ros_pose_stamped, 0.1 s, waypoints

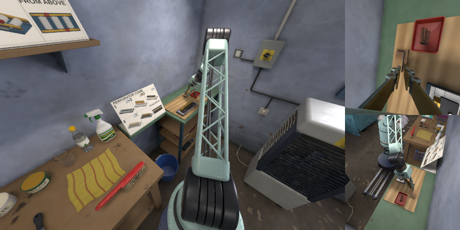R 680 -820 926, 50 1 -87, -87 -1 -50, 14. Base. Camera 36 147 1600, 50 -57 -65, -75 -66 0
pose: {position: {x: 0.6798, y: -0.8201, z: 0.9255}, orientation: {x: -0.688, y: 0.679, z: -0.180, w: 0.184}}
gripper: {position: 0.0139}
base: {forward: 0.0000, left: 0.0000, turn_left: 0.000}

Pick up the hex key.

pose: {position: {x: 0.6904, y: -0.8189, z: 0.9083}, orientation: {x: -0.683, y: 0.682, z: -0.183, w: 0.186}}
base: {forward: 0.0000, left: -0.0005, turn_left: 0.000}
